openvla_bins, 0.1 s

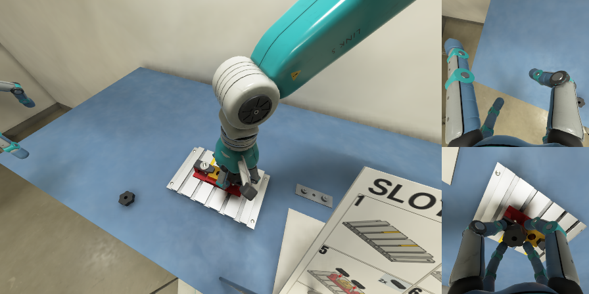R 30 63 373, 1 61 79, -79 -48 38, 41, tips 0 -27 123, 28 0 123, 0 27 123, -28 0 123. L -406 -66 301, -16 16 97, 83 -51 22, 61, tips 0 37 123, 92 0 112, 0 -37 123, -96 0 109. Base. Head -6 52. Camera 411, 0 -61 -79

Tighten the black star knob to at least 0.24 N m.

128 128 128 128 111 106 68 128 132 128 125 128 128 128 125 128 131 128 128 128 128 128 128 128 128 125 128 128 128 128 128 128 128 128 128 128 128 128 128 128 128 128 128
